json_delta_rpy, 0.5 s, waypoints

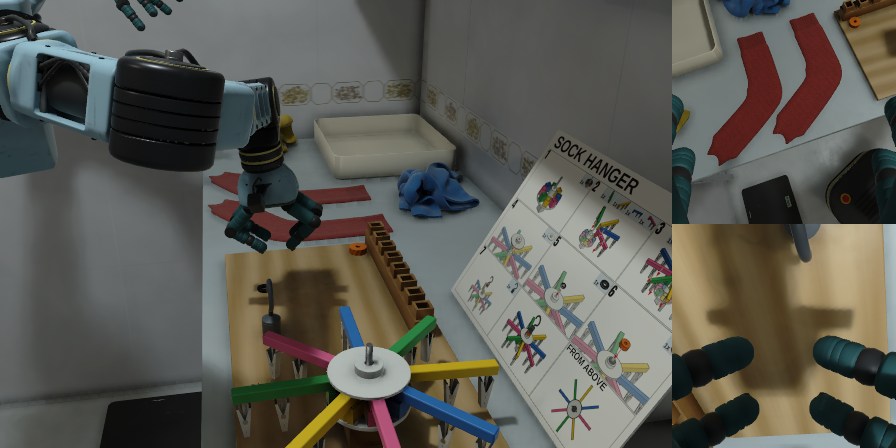R 363 -289 908, 13 -5 -99, -78 61 -13, 28, tips 19 -22 109, 19 22 109, -19 22 109, -19 -22 109. L 386 183 1204, 55 -41 -73, -67 -73 -9, 112, tips 19 66 131, 19 -66 131, -19 -66 131, -19 66 131. Base. Camera -55 -1053 1339, 51 75 -41, 83 -56 0

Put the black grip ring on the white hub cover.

{"right": {"position": {"x": 12.0, "y": 73.5, "z": -71.5}, "rotation": {"roll": 2.5, "pitch": 7.5, "yaw": 4.3}, "thumb": {"thumb_x": 0.0, "thumb_y": 0.5, "thumb_z": 0.3}, "index": {"index_x": 0.0, "index_y": 0.2, "index_z": 0.1}, "middle": {"middle_x": 0.0, "middle_y": 0.2, "middle_z": 0.1}, "ring": {"ring_x": 0.0, "ring_y": -0.2, "ring_z": 0.1}}, "left": {"position": {"x": 0.0, "y": 0.7, "z": 0.0}, "rotation": {"roll": -0.1, "pitch": 0.0, "yaw": -0.1}}}
